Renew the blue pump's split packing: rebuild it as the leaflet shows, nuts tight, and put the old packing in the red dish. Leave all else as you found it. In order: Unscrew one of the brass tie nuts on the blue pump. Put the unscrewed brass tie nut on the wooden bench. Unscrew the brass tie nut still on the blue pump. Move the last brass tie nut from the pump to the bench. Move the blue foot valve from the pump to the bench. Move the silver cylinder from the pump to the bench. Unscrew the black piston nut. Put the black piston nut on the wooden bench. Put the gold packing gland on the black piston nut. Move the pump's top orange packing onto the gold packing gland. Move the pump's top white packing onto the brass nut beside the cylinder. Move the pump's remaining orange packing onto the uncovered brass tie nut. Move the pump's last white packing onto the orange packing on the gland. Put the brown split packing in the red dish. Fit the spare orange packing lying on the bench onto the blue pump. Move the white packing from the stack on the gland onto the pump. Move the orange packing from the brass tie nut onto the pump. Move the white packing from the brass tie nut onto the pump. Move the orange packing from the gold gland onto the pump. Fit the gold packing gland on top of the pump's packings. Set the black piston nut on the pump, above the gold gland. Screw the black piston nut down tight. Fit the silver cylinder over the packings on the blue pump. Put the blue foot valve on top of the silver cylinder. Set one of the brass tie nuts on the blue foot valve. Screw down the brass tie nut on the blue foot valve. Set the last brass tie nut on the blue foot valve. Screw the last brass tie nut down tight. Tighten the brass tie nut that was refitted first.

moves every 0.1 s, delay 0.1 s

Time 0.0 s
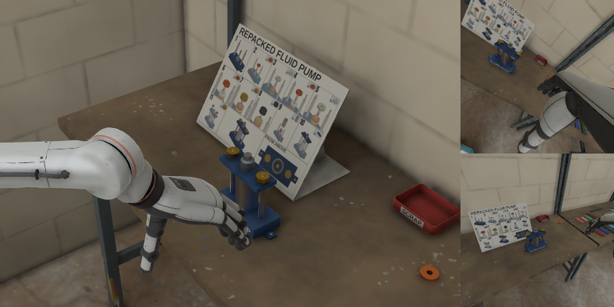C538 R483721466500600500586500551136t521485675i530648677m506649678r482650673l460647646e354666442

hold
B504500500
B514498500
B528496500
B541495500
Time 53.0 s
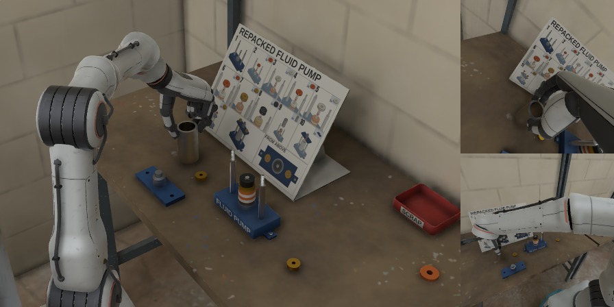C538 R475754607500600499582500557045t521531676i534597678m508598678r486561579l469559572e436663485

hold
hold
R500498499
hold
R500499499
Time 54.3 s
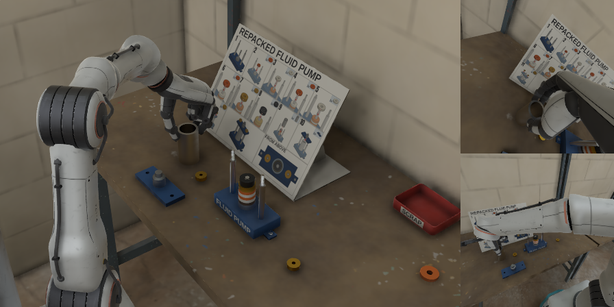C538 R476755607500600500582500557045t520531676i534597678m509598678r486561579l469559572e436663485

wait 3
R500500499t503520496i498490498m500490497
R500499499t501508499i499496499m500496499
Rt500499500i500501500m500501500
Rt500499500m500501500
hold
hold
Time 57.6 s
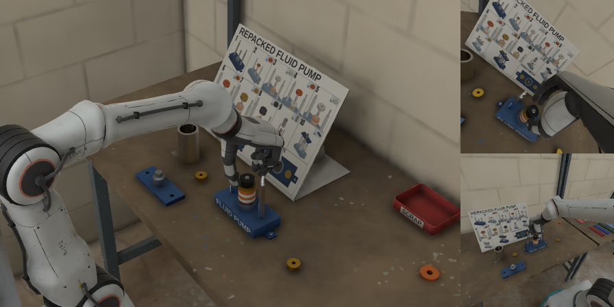C538 R512749553500600500576500565048t521531676i534601678m509601678r486558593l470555584e422663452

hold
hold
hold
hold
R501499513
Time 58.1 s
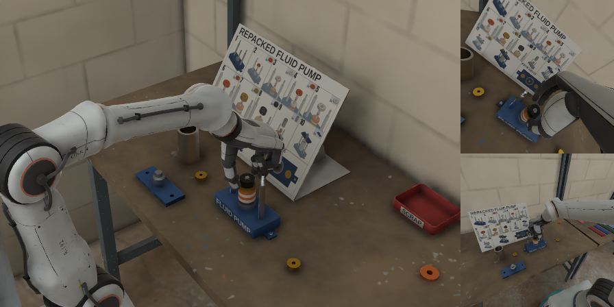C538 R512750553500600500576500565048t521531676i534601678m509601678r486558593l470555585e422662453

R502498524
R504499509
R509499487t500503500
R517499483t499505500
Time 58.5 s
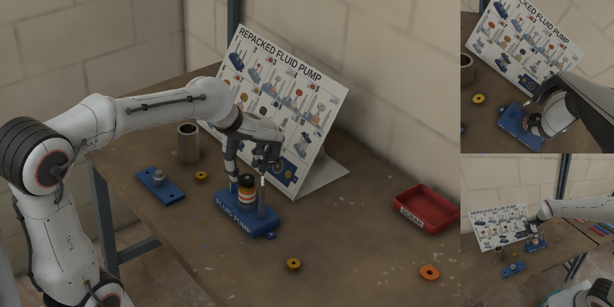C538 R513750558500600499576500565052t522528677i534601678m509601678r486558593l470555585e426662456

R524499490t497506499
R525499503t496510499
R520500515t498513498
R507499522t504514498
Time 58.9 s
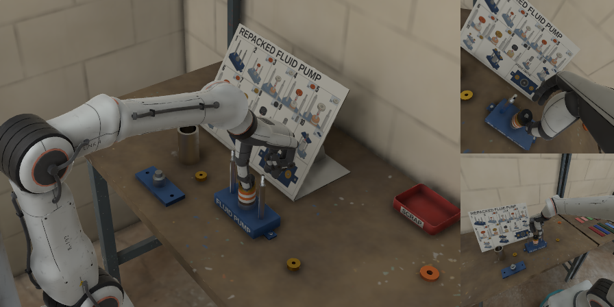C538 R521750554499600500576500565056t517524677i534601678m509601678r486558593l470555585e427661459

R494499523t507511499
R482499516t508504500
R475500504t507498501
R478499490t504496501
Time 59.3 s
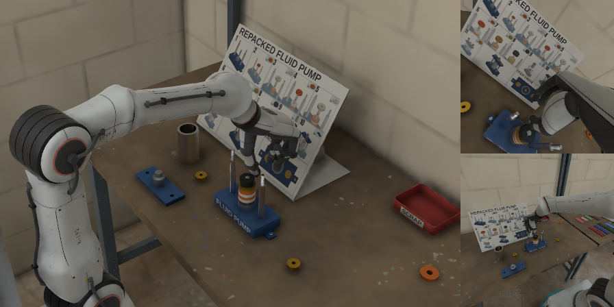C538 R520750563500600500576501565039t521541675i534601678m509601678r486558593l470555585e431661463

R485501480t502491502
R497501475t498488502
R509501476t493487502
R520501483t488489502
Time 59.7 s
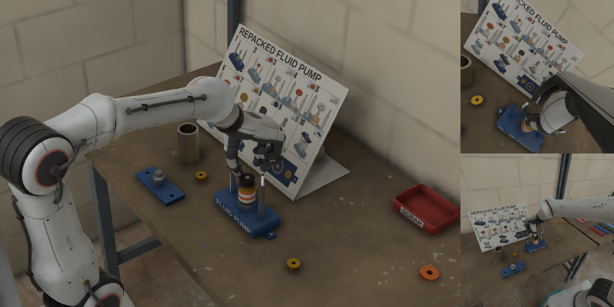C538 R514749558500600501576499565041t533539676i534601678m509601678r486558593l470555585e425662456

R527500495t487498500
R523499510t490506499
R514499520t495511499
R500499523t501513499
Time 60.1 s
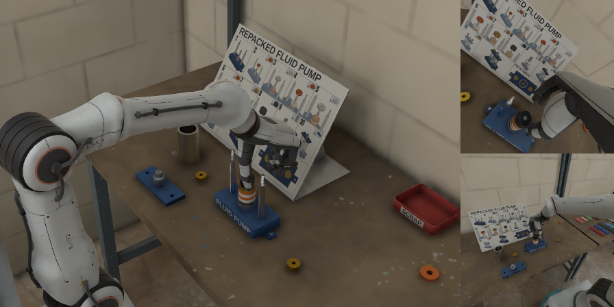C538 R521750554500600500576500565060t518520677i534601678m509601678r486558593l470555585e428661460

R487499520t508512500
R477500510t512506500
R474501498t513497501
R479501484t509491502
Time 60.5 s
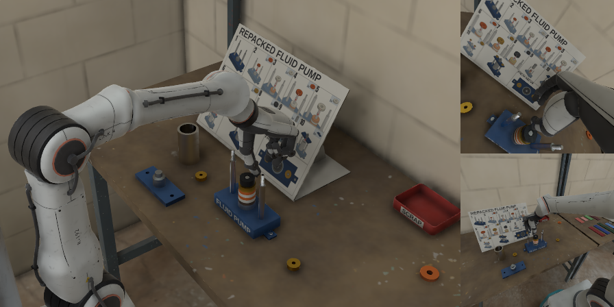C538 R519749563500600500575500566037t516543675i534601678m509601678r486558593l470555585e431661462

R490501475t503486503
R504500474t497486502
R516500479t493488501
R524500491t490496500
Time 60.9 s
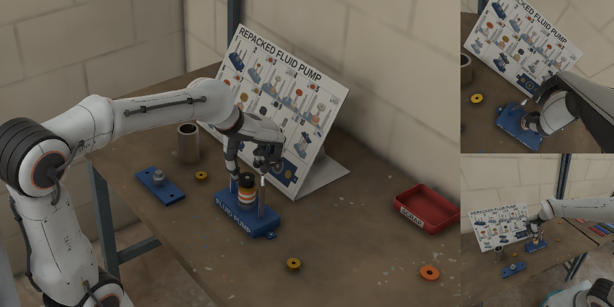C538 R514749556500600501576499565049t531531677i534601678m509601678r486558593l470555585e425662456

R525500504t490503500
R518500516t493510499
R507499523t499514499
R492499523t506515499
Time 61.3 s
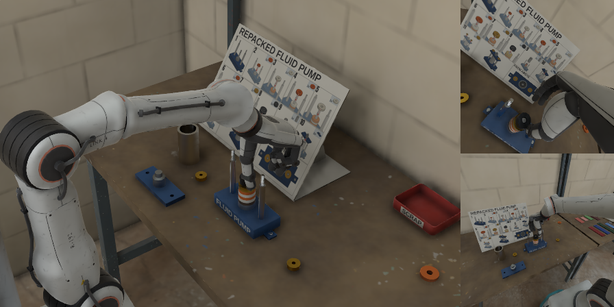C538 R522750555499600500576500565061t517519677i534601678m509601678r486558593l470555585e429661461

R480499517t512512500
R474501503t514502501
R476501489t510494502
R486501478t505490502
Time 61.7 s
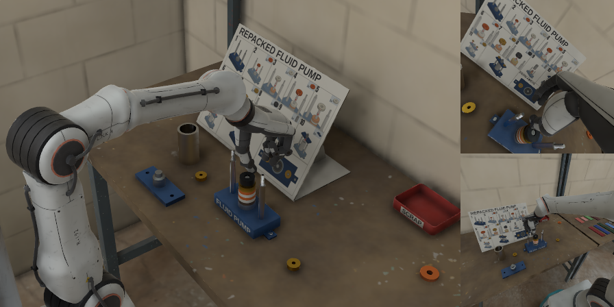C538 R519749564500600500575500566037t518542674i534601678m509601678r486558593l470555585e430661461

R498501473t500488503
R512501477t495489502
R522500485t491493501
R525500499t489501500
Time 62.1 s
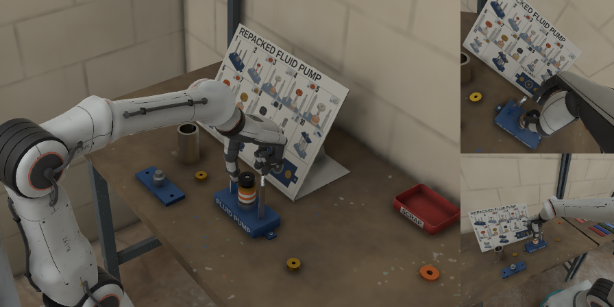C538 R515749555500600501576500565052t531527678i534601678m509601678r486558593l470555585e424662456

R523500511t491508499
R512499521t497513498
R498499524t504513499
R485499518t507509499
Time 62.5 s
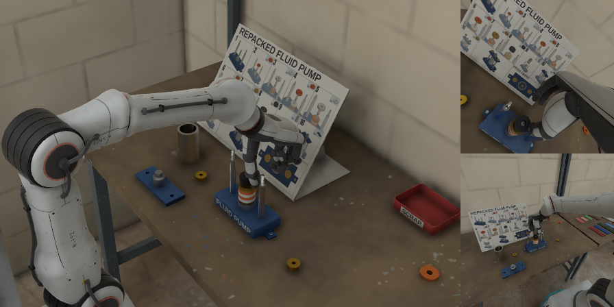C538 R524749558500600500576500566052t513527677i534601678m509601678r486558593l470555585e430661462

R476500508t510501501
R476501494t507495501
R481501482t503491502
R493500475t499490502
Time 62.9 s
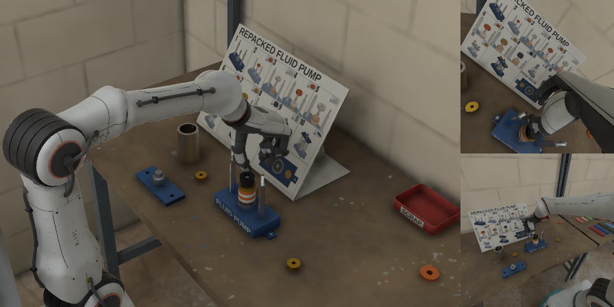C538 R516749563500600500576500565039t525541675i534601678m509601678r486558593l470555585e429661460

R506500475t495491501
R519500482t493496500
R524500490t492502499
R513500491t495507499
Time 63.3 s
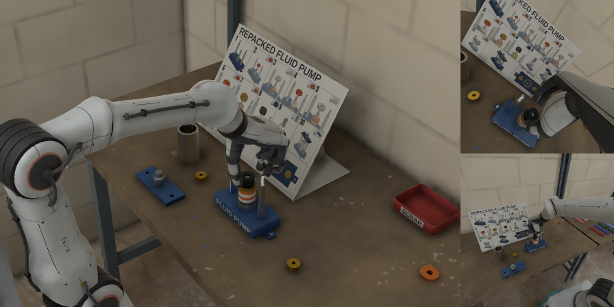C538 R516749554500600500576500565056t524524677i534601678m509601678r486558593l470555585e425662456

R496499488t499508499
R482498495t501505500
R475499505t502502500
R483500506
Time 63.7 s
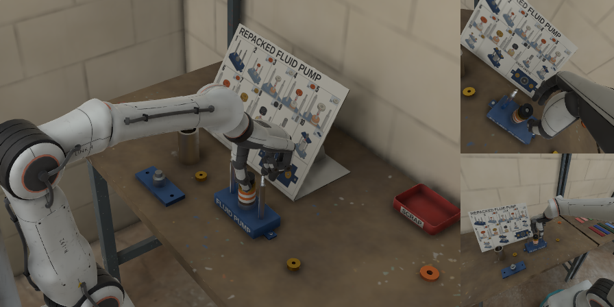C538 R516749551500600501576500565048t519531676i534601678m509601678r486558593l470555585e422662454

hold
hold
hold
Rt500502500i500497500m500498500
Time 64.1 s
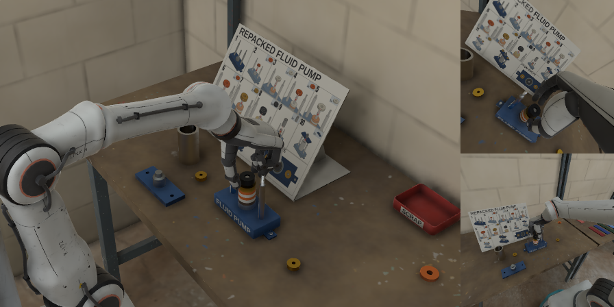C538 R512749553500600500576500565047t521532676i534601678m509601678r486558593l470555585e422662453

Rt500504500i500495500m500495500
Rt500504500
Rt500504500i500495500m500495500
Rt500504500i500495500m500495500
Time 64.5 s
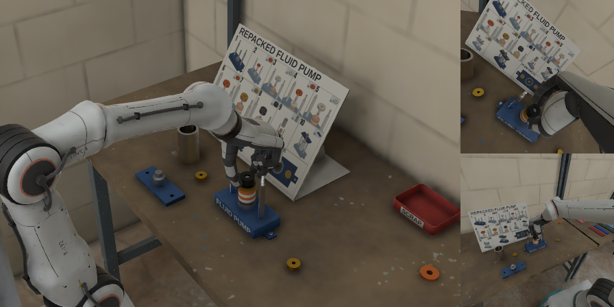C538 R512749553500600500576500565040t521536676i534596678m509597678r486558593l470555585e422662453

Rt500504500i500495500m500495500
Rt500504500i500495500m500495500
R500499500t500499500i500495500m500495500
Ri500495500m500495500
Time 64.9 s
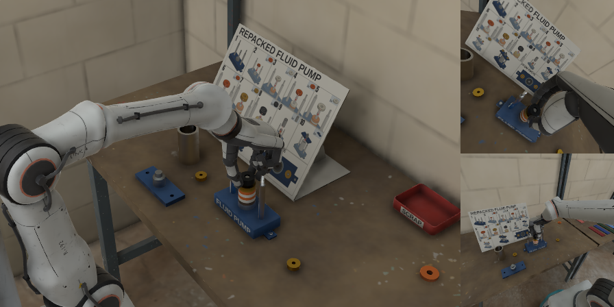C538 R512749553500600500576500565031t521539677i534591678m509591678r486558593l470555585e422662453

Rt501504499i500499499m500499499
Rt501512498i499499499m500498499r500500498l501501498
Rt502517496i499496498m500496497r500500496l501501496
R500499499500499500500t501517496i499494498m500494497r500500496
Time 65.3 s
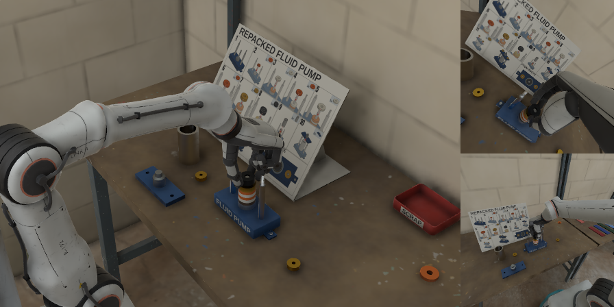C538 R512749553500600500576500565028t521540677i534588678m509589678r486558592l470556583e422662453

R500499500500492500500i499493498m500493497r500500496l501501496
R500498500500485500500r500500496l501501497
R500498499500482500500r500500496l500501497
R500497499500482500500r499501496l500500497
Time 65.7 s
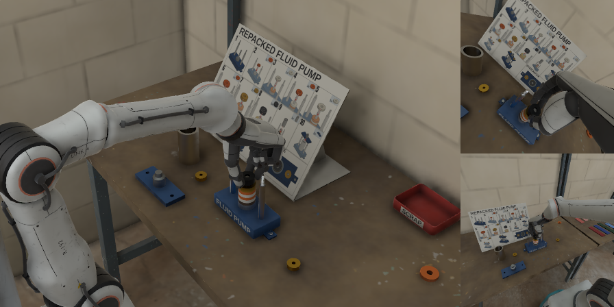C538 R512749553500600499565500576026t521541676i534588677m509589677r486558587l470557578e422662454

R501495499500482500500r499501496l500501497
R501492500501483500500
R500484500501490501500r500501497l500501497
R501474498
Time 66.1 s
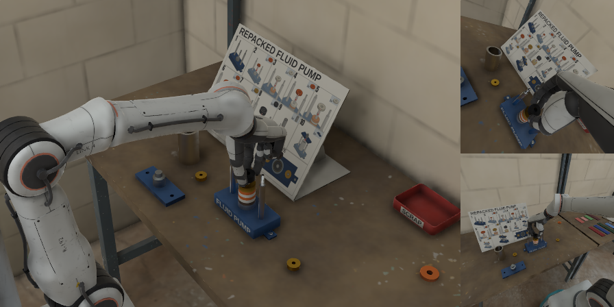C538 R512747553500600500543500590026t521541676i534588678m509589677r486558583l469558575e423662457

R508465494500502500500r500502498l500501498
R517463489500504500500
R529475482500505501500
R538492477500506501500r499501499
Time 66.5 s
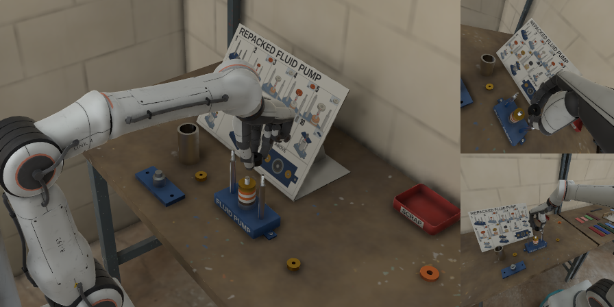C538 R517732550501600500546499589026t521541676i534588678m509589677r486560580l469559572e422662457

R539511476499506500500
R535524478499505500500
R530536481500505499500
R524543485500506499500
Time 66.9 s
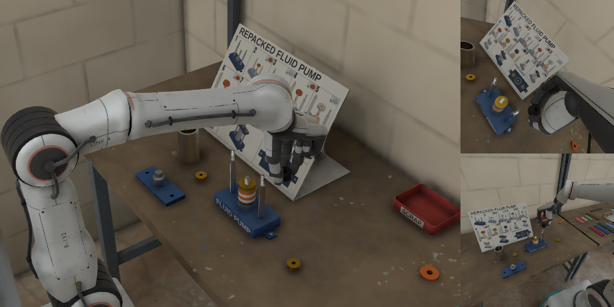C538 R533738540499600500553500585026t521541676i534588678m509589677r485561580l469560572e428661462

R519545488499506499500
R517546489499506499500
R514546490500506499500
R510544492500505499500
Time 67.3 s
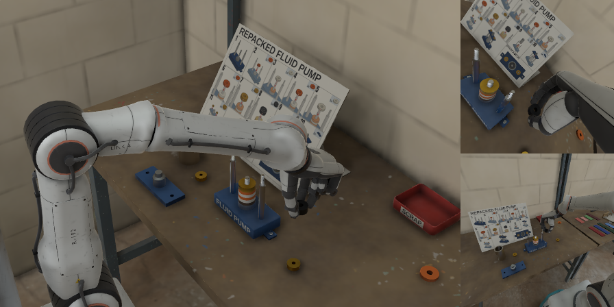C538 R542758534499600500561501580026t521541676i534588678m509589677r485561580l469560572e435661466

R506536495500504499500
R502527497
R500514499
hold
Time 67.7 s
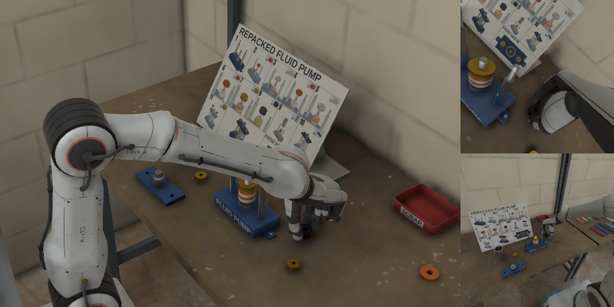C538 R544773532499600500564501577026t521541676i534588678m509589677r485561580l469560572e442661468

R499499500500501499500
hold
R499499499
hold
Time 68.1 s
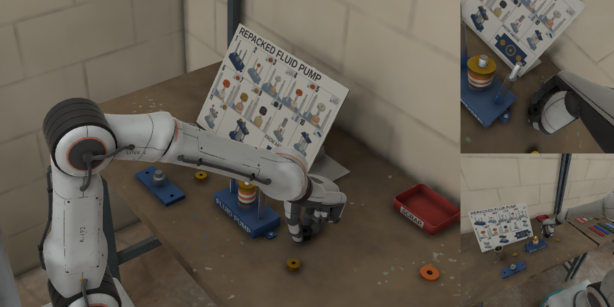C538 R544773533500600500565500576026t521541676i534588678m509589677r485561580l469560572e442661468

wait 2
R500500500
R500502500
R499503500
R499502499
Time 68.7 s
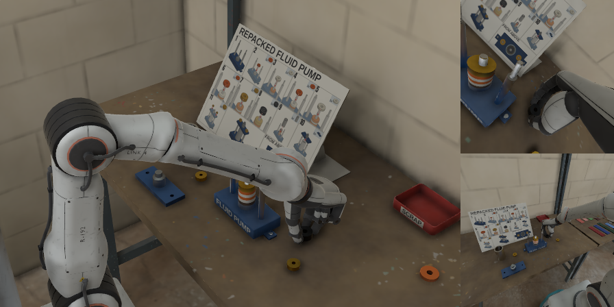C538 R544774533500600500565500576026t521541676i534588678m509589677r485561580l469560572e442661469

R500499499t503515497
hold
hold
hold
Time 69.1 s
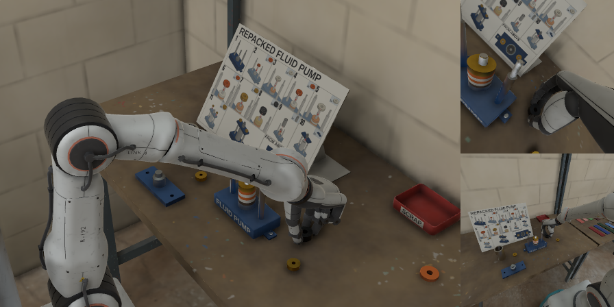C538 R544774533500600500565500576026t522541677i534588678m509589677r485561580l469560572e442661469

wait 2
R499500500t501513497i499494499m499494498
Rt500505499i500498499m500497499
R499499499t500499500i500500499m501500500
Ri500501500m500501500
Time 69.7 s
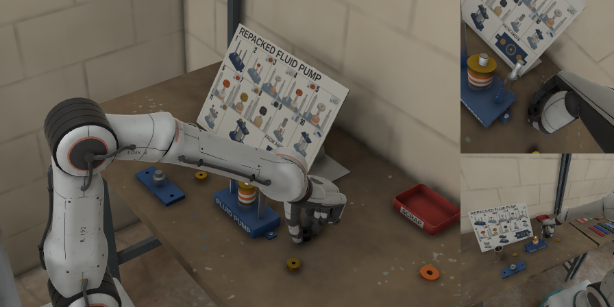C538 R544774533500600500565500576027t521541677i534589678m509590678r485561580l469560572e442661469

Rt500498500i500502500m500502500
Rt500498500i500502500m500502500
Rt500496500i500505500m500504500r500500501l500500501
Rt500491500i500510501m500510500r501497504l500500504
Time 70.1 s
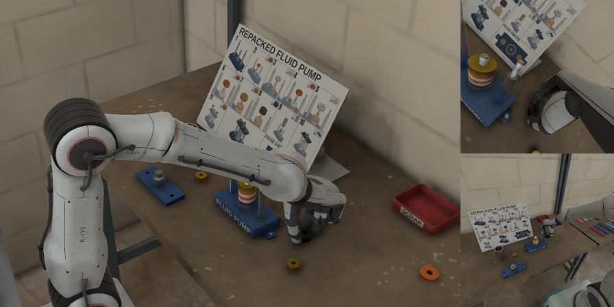C538 R544774532500600500565500576033t521538677i534591678m509592678r485561580l469560572e442661469

Rt500491500i500511501m500510500r500497509l501497507
Rt500495500m500507500r500500506l502495506
Ri500503500r500500504l501498506
Rr500500503l501499505
